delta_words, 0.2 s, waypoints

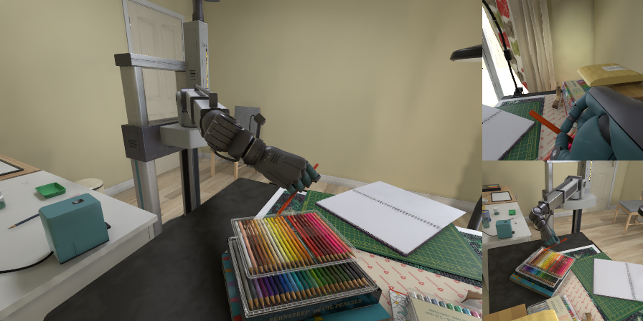R 160 215 474, 61 70 36, 61 -13 -78, 0, tips 18 39 103, 20 54 102, 7 32 70, -8 28 64, -17 30 56. Camera 412, 1 32 95, 100 -2 0

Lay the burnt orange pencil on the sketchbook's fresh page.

R right 52 down 8 away 23 tipnear 3 ccw 6 tipleft 4t502513491i503488490m500500501r500500499l501500501
